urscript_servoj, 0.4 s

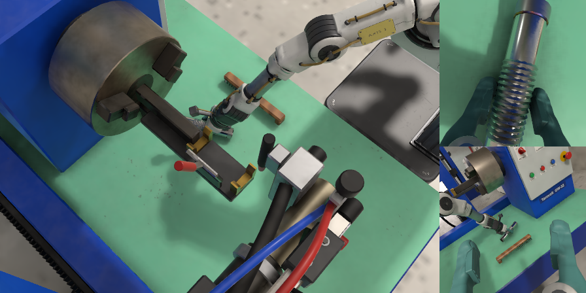R joints 100 95 62 145 -4 18 76, 345 -61 416, 41 91 -7, 89 -41 -18, 72. L joints 49 107 -8 40 -100 -17 -93, 415 579 21, 45 22 -87, 45 -89 0, 34. Torso joints 437. Camera -41 1028 1304, 27 -31 -91, -73 -68 1
servoj([1.7462, 1.6596, 1.0805, 2.5336, -0.0779, 0.3187, 1.3311]) # right
rq_move(0) # right
servoj([0.8594, 1.8761, -0.1477, 0.6973, -1.7403, -0.3038, -1.6280]) # left
rq_move(136) # left
set_torso([0.437])

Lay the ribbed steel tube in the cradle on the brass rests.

servoj([1.7469, 1.6579, 1.0833, 2.5347, -0.0764, 0.3192, 1.3329]) # right
servoj([0.9206, 1.5686, -0.0202, 1.1685, -1.0806, -0.2448, -2.3650]) # left
rq_move(177) # left
set_torso([0.436])
